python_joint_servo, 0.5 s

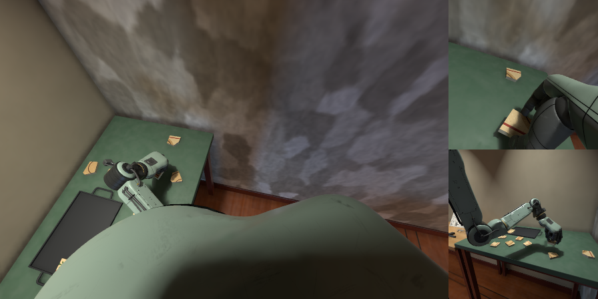R joints -7 5 108 -34 -95 75, 567 -44 67, 16 7 -98, 29 -96 -3, 26, tips 20 24 149, 20 84 150, 8 54 76, -13 51 67. Torso joints 744. Base. Camera 84 -43 850, 41 -33 -85, -62 -78 0
arm.servo_j([-0.129, 0.081, 1.885, -0.586, -1.667, 1.317])
arm.gripper.move(0.026)
arm.move_thumb(0.020, 0.024, 0.149)
arm.move_index(0.020, 0.084, 0.150)
arm.move_middle(0.008, 0.054, 0.076)
arm.move_ring(-0.013, 0.051, 0.067)
torso.move(0.744)
base.move(0.000, 0.000, 0.000)

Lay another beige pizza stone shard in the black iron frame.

arm.servo_j([-0.286, -0.050, 2.049, -0.392, -1.521, 0.953])
arm.gripper.move(0.011)
arm.move_thumb(0.020, 0.035, 0.147)
arm.move_index(0.021, 0.074, 0.148)
arm.move_ring(-0.013, 0.050, 0.068)
